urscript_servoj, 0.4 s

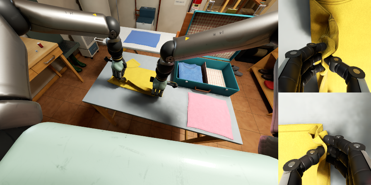R joints 112 16 -120 111 -61 11 11, 463 -61 51, 0 0 -100, -99 16 0, 1, tips 0 -8 143, 23 7 145, 0 11 147, -23 7 145. L joints 112 32 -120 101 -70 15 -43, 538 193 86, -1 1 -100, 95 -32 -1, 1, tips 0 7 143, 23 -5 145, 0 -12 147, -23 -6 144. Torso joints 704. Base. Head 8 58. Camera 124 10 576, 52 7 -85, 14 -99 0
servoj([1.9505, 0.2853, -2.1008, 1.9310, -1.0610, 0.1990, 0.1855]) # right
rq_move(252) # right
set_thumb([0.000, -0.008, 0.143]) # right
set_index([0.023, 0.007, 0.145]) # right
set_middle([0.000, 0.011, 0.147]) # right
set_ring([-0.023, 0.007, 0.145]) # right
servoj([1.9631, 0.5669, -2.0896, 1.7628, -1.2265, 0.2655, -0.7471]) # left
rq_move(254) # left
set_thumb([0.000, 0.007, 0.143]) # left
set_index([0.023, -0.005, 0.145]) # left
set_middle([0.000, -0.012, 0.147]) # left
set_ring([-0.023, -0.006, 0.144]) # left
set_torso([0.704])
set_base([0.000, 0.000, 0.0000])
set_head([0.1400, 1.0135])

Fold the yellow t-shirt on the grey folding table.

servoj([1.9303, 0.2820, -2.1156, 1.9040, -1.0514, 0.1866, 0.1622]) # right
rq_move(255) # right
set_thumb([0.000, -0.003, 0.141]) # right
set_middle([0.000, 0.005, 0.145]) # right
set_ring([-0.023, 0.006, 0.145]) # right
servoj([1.9156, 0.5156, -2.1250, 1.6651, -1.1767, 0.2566, -0.9255]) # left
rq_move(255) # left
set_thumb([0.000, 0.002, 0.141]) # left
set_index([0.023, -0.006, 0.145]) # left
set_middle([0.000, -0.005, 0.145]) # left
set_ring([-0.023, -0.006, 0.145]) # left
